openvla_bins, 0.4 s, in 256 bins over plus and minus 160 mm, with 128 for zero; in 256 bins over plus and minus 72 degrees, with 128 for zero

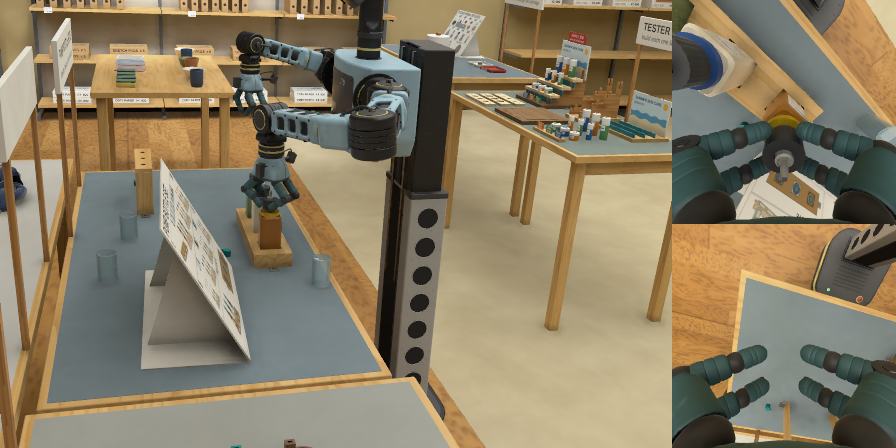R -264 -329 2324, -5 93 35, 50 33 -80, 28, tips 19 -22 109, 19 22 109, -19 22 109, -19 -22 109. L -154 -32 1775, -5 93 36, 84 24 -50, 20, tips 19 18 108, 19 -18 108, -19 -18 107, -19 18 107. Base. Camera 728, 5 -93 -35

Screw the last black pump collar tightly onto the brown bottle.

128 128 128 128 128 128 64 128 128 128 128 128 128 128 128 128 128 128 128 128 127 127 131 59 101 46 128 128 128 128 128 128 128 128 128 128 128 128 128 128 128
